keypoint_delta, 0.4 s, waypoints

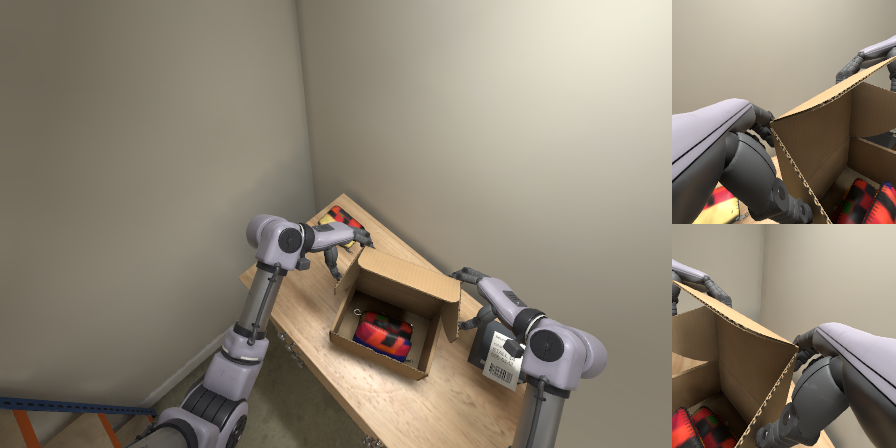R 258 685 222, -51 85 14, -6 -19 98, 78, tips 15 -1 124, 25 93 125, 5 93 126, -15 93 122, -38 92 107. L 43 684 314, 45 85 -27, -75 19 -63, 79, tips 14 0 124, 25 -93 125, 5 -93 125, -15 -93 121, -37 -90 109. Base. Camera 1765, 0 85 52, 100 0 0

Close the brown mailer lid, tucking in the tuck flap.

R466506489505505516505497505t501502501i500501500m500500500r500500500l500500500 L516506467506505515499498507t501498500i500500500m500500500r500500500l500498499 B500500500
